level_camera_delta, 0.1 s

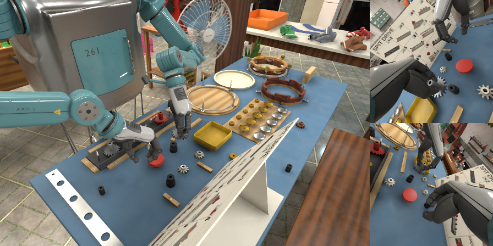R -112 458 441, 0 100 0, 96 0 28, 21, tips 15 29 124, 24 65 125, 6 65 125. L -10 461 580, 0 100 0, -45 0 89, 9, tips 15 -35 124, 24 -59 125, 7 -59 125. Base. Camera 560, 1 60 80, 100 -1 0

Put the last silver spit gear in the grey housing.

R500500500500500500499t500501500i500500500m500499500 L484507502500502501491t501486495i498508497m500507497 B500500500
